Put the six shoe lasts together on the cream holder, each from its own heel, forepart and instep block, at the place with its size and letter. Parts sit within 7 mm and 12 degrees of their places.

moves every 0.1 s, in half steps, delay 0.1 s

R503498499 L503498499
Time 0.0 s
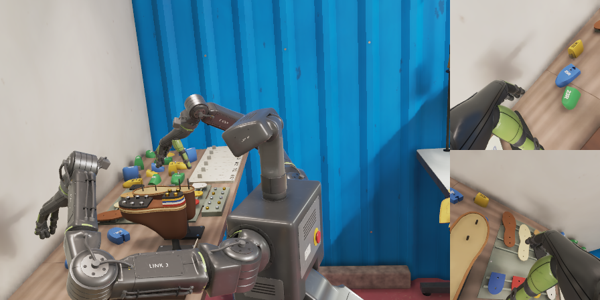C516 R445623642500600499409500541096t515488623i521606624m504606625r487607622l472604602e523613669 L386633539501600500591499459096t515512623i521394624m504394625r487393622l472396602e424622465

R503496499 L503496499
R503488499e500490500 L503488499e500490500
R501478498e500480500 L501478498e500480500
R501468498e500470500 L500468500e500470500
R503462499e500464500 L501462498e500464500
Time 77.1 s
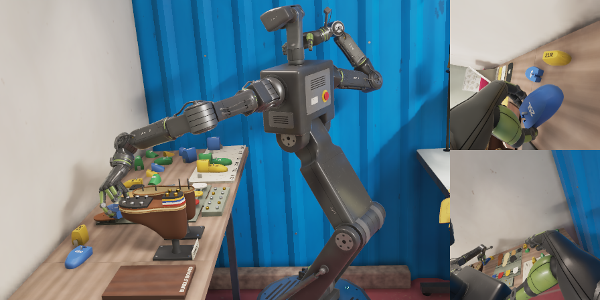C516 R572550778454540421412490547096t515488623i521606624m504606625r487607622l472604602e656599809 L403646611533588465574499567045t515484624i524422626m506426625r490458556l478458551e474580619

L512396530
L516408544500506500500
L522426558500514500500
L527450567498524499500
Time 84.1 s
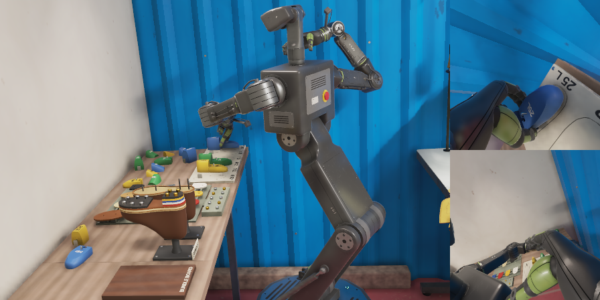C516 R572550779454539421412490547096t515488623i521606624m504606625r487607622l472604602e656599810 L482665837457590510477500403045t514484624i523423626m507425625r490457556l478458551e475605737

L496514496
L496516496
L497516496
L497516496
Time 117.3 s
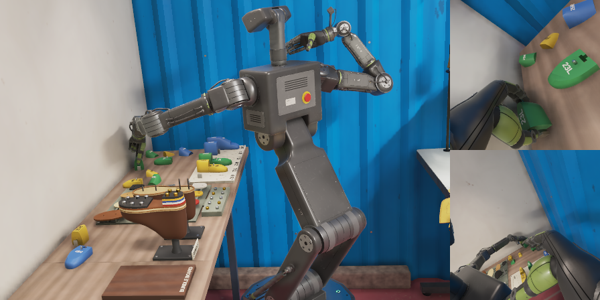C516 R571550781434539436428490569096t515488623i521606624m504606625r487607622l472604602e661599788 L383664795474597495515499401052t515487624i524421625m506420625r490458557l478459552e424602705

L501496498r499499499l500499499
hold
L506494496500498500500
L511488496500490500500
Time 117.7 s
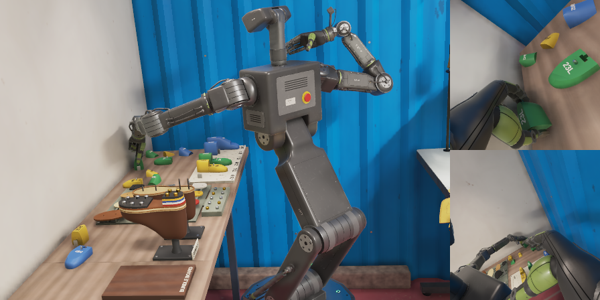C516 R571550781434539436428490569096t515488623i521606624m504606625r487607622l472604602e661599788 L383664795474597495515499401052t515487624i524421625m506420625r490458556l478458551e424602705

L531486491500482500500
L559486485502476501500
L580490480502474501500
L588490477500474500500e499500475
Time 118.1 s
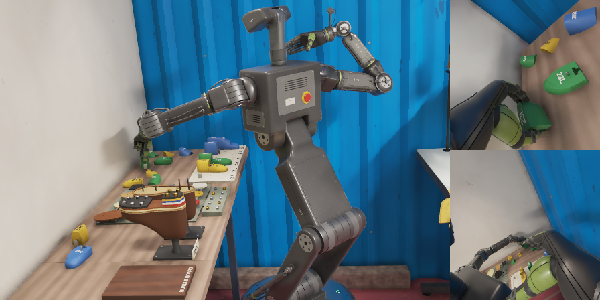C516 R571550781434539436428491569096t515488623i521606624m504606625r487607622l472604602e661599788 L392662793475596492528499404052t515487624i524421625m506420625r490458556l478458551e423601701

L591494474500478500500e500502482
L590498476500480500500
L589502475500476500500
L585506478501472498500
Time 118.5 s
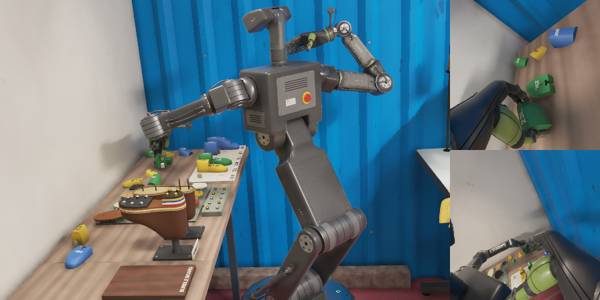C516 R572550781434539436428490569096t515488623i521606624m504606625r487607622l472604602e661599788 L412661788476596488544500410052t515487624i524421625m506420625r490458556l478458551e424602697

L569508483499474497500
L543510490498480499500
L521508495500486500500
hold
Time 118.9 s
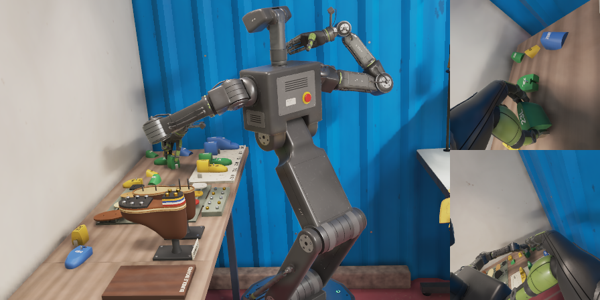C516 R572550781434539436428490569096t515488623i521606624m504606625r487607622l472604602e661599788 L425663785479596484559500419052t515487624i524421625m506420625r490458556l478458551e425607699

L501500498498498499500
hold
hold
Lt500493500i499504500m500504500
Lt500501500i500501500m500501500
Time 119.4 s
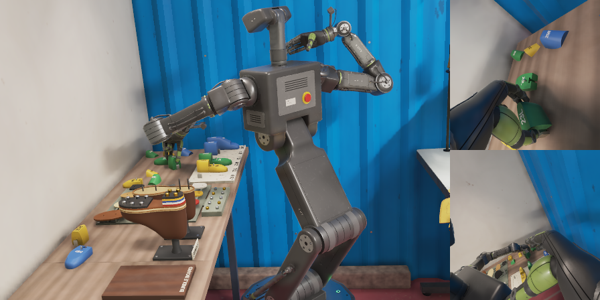C516 R572550781434539436428490569096t515488623i521606624m504606625r487607622l472604602e661599788 L425664784479596483560499420052t515487624i524421625m506420625r490458556l478458551e425608700

L498496499t500502500i500498500m500498500
Lt500504500i500496500m500496500
Lt500509500i500488500m500489500r500501502l500501501
L501498498t500511500i500487500m500488500r501503503l501502505
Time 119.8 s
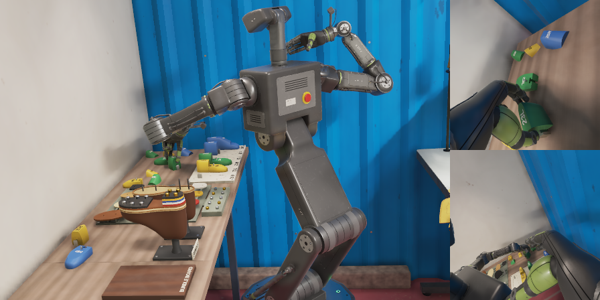C516 R572550781434539436428490569096t515488623i521606624m504606625r487607622l472604602e661599788 L425664785479596483560499420058t515491624i524418625m506417625r490458556l478458551e425608700

Lt500507500i500491500r500502506l500501503
Lr500501504l501502505
Lr500500503l500500503
Lr500500502
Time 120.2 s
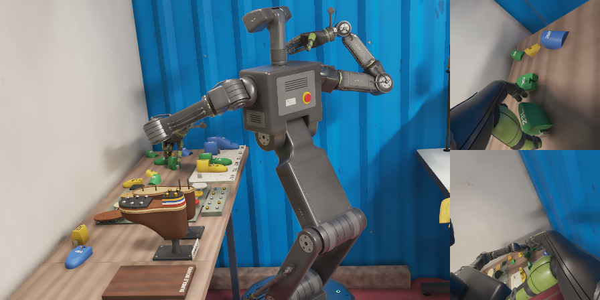C516 R572550781434539436428490569096t515488623i521606624m504606625r487607622l472604602e661599788 L425663785479596483560499420078t515500624i524407626m506407625r490460562l478460556e425608700

Lr500500502l500500502
Lr500500502
L501488498503500499500r500500502
L500470496504500496500r500500502l501500501
L499458493511500488500
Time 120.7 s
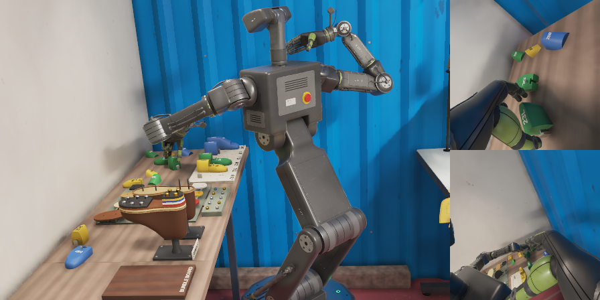C516 R572550781434539436428490569096t515488623i521606624m504606625r487607622l472604602e661599788 L425662785480597484560499420078t515500624i524407626m506407625r490460565l478460558e425607700

L498458490518500478500l500501501
L499464488520500474500l500501501
L499470488516500477500
L500478491512508486500e497476465
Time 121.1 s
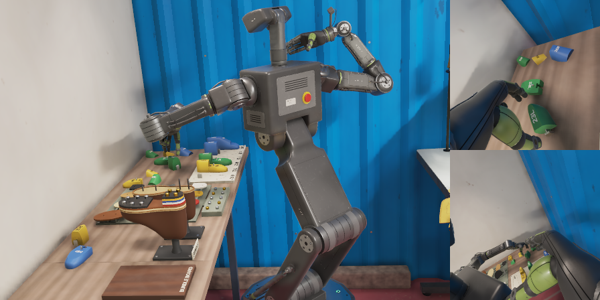C516 R572550781434539436428490569096t515488623i521606624m504606625r487607622l472604602e661599788 L426654783495600496561500420078t515500624i524406626m506407625r490460566l478461560e424603692

L500488496505526494500
L500496500501546498500
L500500500498566499500
L498500499498576499500
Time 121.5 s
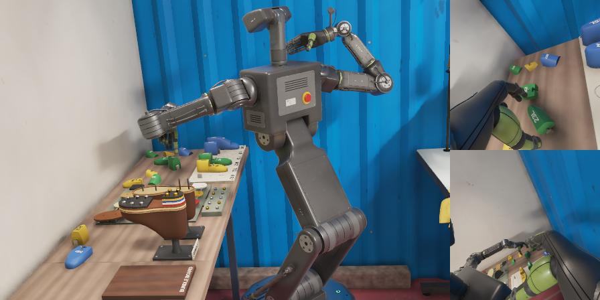C516 R572550781434539436428490569096t515488623i521606624m504606625r487607622l472604602e661599788 L426652783500600499539499408078t515500624i524406626m506407625r490460566l479461560e424599685

L498500499500576500500
L500500500500578500500
L501498498501580498500
L503498499501580498500
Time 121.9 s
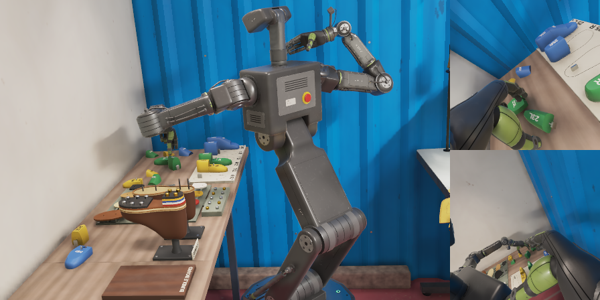C516 R572550781434539436428490569096t515488623i521606624m504606625r487607622l472604602e661599788 L426652782500600499482499402078t515500624i524406626m506407625r490460566l479461560e423596685

L503498499500582500500
L502498501500580500500
L500498500502566501500
L500498500502548501500
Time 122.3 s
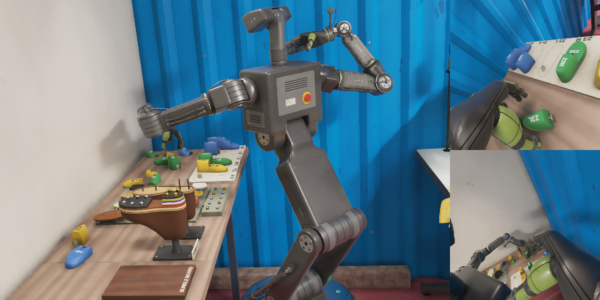C516 R572550781434539436428490569096t515488623i521606624m504606625r487607622l472604602e661599788 L426652783501600499431500428078t515500624i524406626m506406625r490460566l479461560e423599694

L501500498500524500500
hold
L502498496
L501498498500500500500
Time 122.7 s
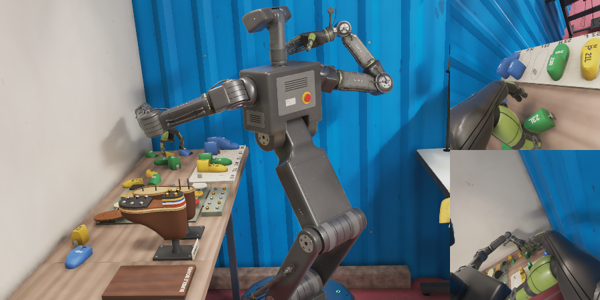C516 R572550781434539436428490569096t515488623i521606624m504606625r487607622l472604602e661599788 L426652783501600500420501439078t515500624i524406626m506406625r490460566l479461560e423600700

hold
hold
hold
L501502498t500499500m500501500
L499518497t500488500i500511500m500512500
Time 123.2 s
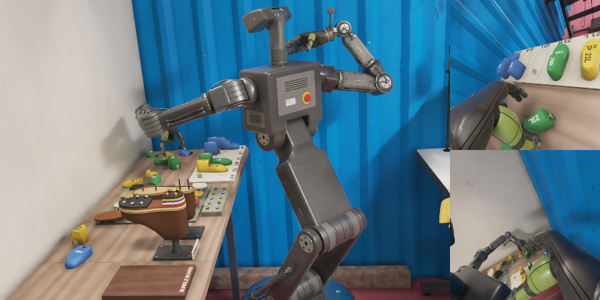C516 R572550781434539436428490569096t515488623i521606624m504606625r487607622l472604602e661599788 L426652783501600500420501439078t515500624i524406626m506407625r490460566l479461560e423600700

L497536496499500502500e502504501
L497546496t500494500i500504500m500501500
L498546499t500492500i499503500m500504500r500499499l500500499
L501548498t500498500i500503500m500503500r500499500
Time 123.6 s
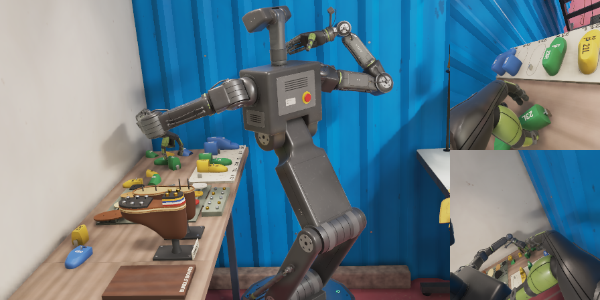C516 R572550781434539436428490569096t515488623i521606624m504606625r487607622l472604602e661599788 L425660782500600499420500439060t515490625i524415626m506414625r490460566l479461560e423602700

L501542498t501490499i500506499m500507499r500500499
L501524498t500501500i500502500m500501500r500500501
Ll501500501
L500498500
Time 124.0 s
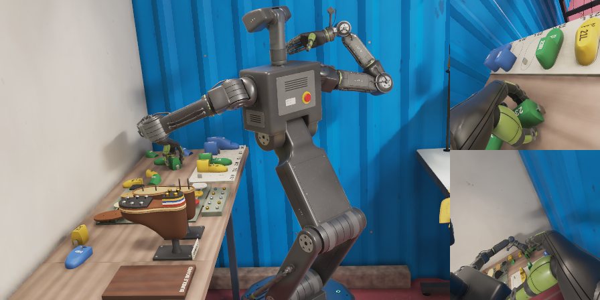C516 R572550781434539436428490569096t515488623i521606624m504606625r487607622l472604602e661599788 L425667782500600499420500439050t515484624i524420625m506420625r490460566l478461559e425605701

hold
Lt500494500i500506500m500506500
Lt500488500i500512500m500512500
Lt500488500i500512500m500512500
Lt500500499i500501500m500501500
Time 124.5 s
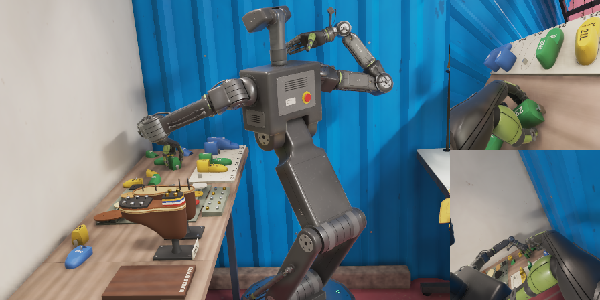C516 R572550781434539436428490569096t515488623i521606624m504606625r487607622l472604602e661599788 L425667782500600499420500439042t515482625i524425626m506424625r490460566l479461560e425606701

Lt501491498i499503499m500501499r500500498l500500498
Lt502479495i499508498m500506497r500500497l500500497
Lt503473493i499513497m500511496
Lt502476493m500511496r500500497l501500497
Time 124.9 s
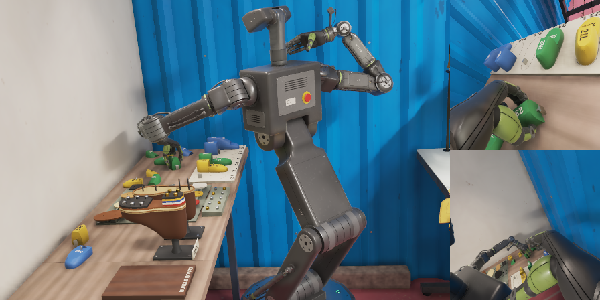C516 R572550781434539436428490569096t515488623i521606624m504606625r487607622l472604602e661599788 L425667782500600499420500439036t515478624i523427626m506427625r490460565l479461558e425606701

Lt502473492i498517496m500515495r500500497
Ll501499497
Lr500500497
L503496499i499516496l500500498
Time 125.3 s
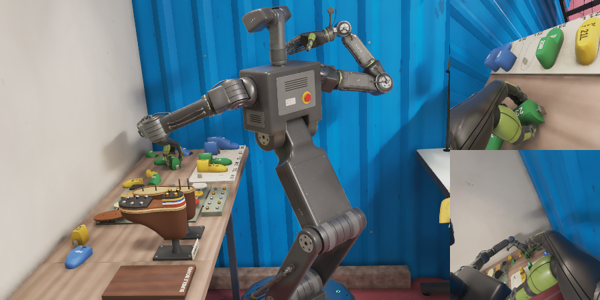C516 R572550781434539436428490569096t515488623i521606624m504606625r487607622l472604602e661599788 L425667782500600499420500439035t515478624i523428626m507428625r490460561l479461555e425606701

L506486501500494500500t503472491r500499497l500500498
L512474504500486500500
L524474505500476500500
L539478511500468500500r499499498l500499499
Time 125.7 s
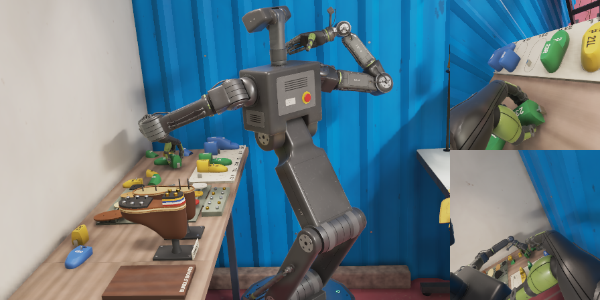C516 R571550781434539436428490569096t515488623i521606624m504606625r487607622l472604602e661599788 L427664783500600499425500434035t515478624i524428626m507428625r490459558l479460552e424605700

L557482515500464500500
L572484521500464500500
L582486524500464500500
L583486526501464498500r500498499l500499499e498494508
